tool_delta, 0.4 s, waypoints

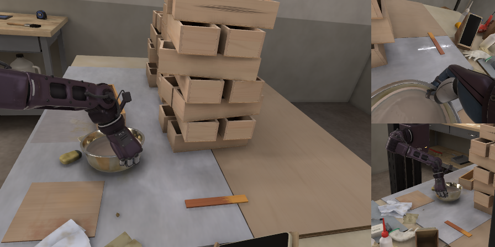R -104 451 568, -4 91 42, 76 30 -58, 0, tips 13 31 105, 17 42 105, 4 44 106, -11 41 102, -23 39 92. Camera 512, 5 50 87, 99 -10 0

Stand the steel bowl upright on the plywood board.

R495509510519502507500t504517494i500491497m500493497r500498499l500500500
